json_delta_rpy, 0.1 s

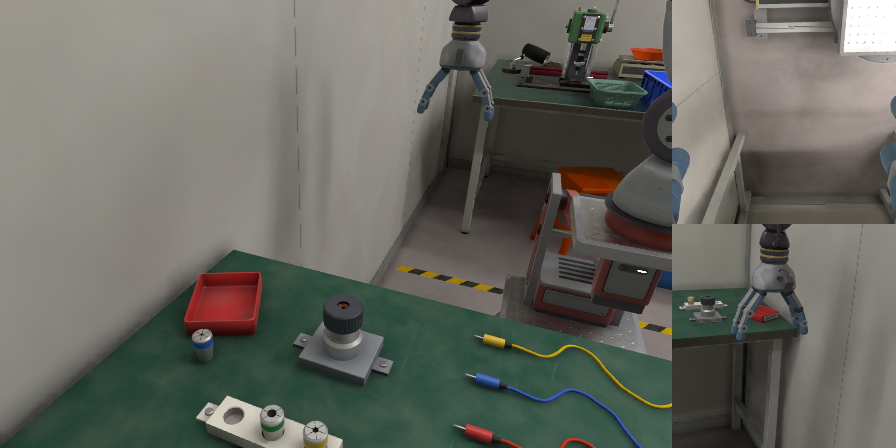R 134 -402 948, 0 0 -100, 0 100 0, 126, tips 18 -74 147, 18 74 147, -18 74 147, -18 -74 147. Base. Camera 1199 -261 1213, -82 -33 -48, -38 92 1

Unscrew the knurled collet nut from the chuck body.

{"base": {"forward": 0.0, "left": -2.0, "turn_left": 0.0}}
